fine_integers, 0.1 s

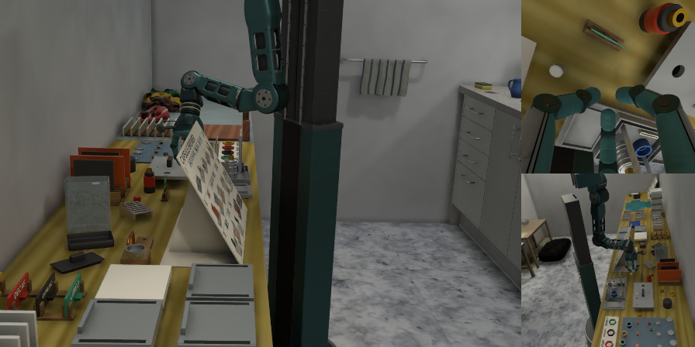R 225 -136 109, 1 -15 -99, -48 -87 13, 22, tips 0 -19 152, 17 10 152, -17 10 152. Base. Camera 936 1643 620, -46 -84 -27, -88 47 3
22479,-13597,10891,29059,-7368,674,2156,0,-1886,15221,1652,954,15248,-1673,966,15245,0,0,0

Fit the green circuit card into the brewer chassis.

25834,-14029,12097,28697,-11039,389,2210,0,-1908,15231,1670,991,15261,-1691,1003,15258,23,0,6
